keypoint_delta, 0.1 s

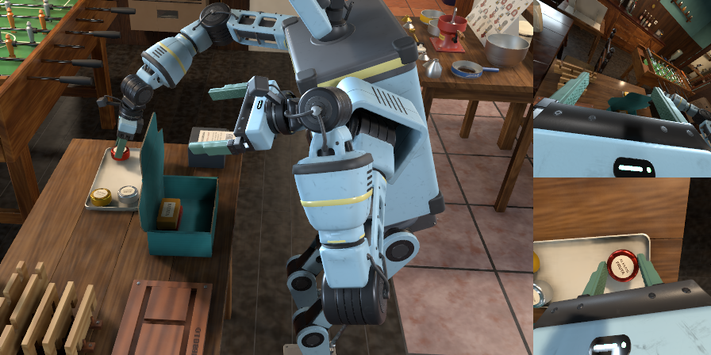R -408 960 1451, -33 94 -6, -17 1 99, 52. L -78 485 830, -90 31 31, 20 -35 92, 110. Base. Camera 1002, 3 59 81, 100 -4 0

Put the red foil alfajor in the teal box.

R513465495498500505501500497 L500500500 B500500500
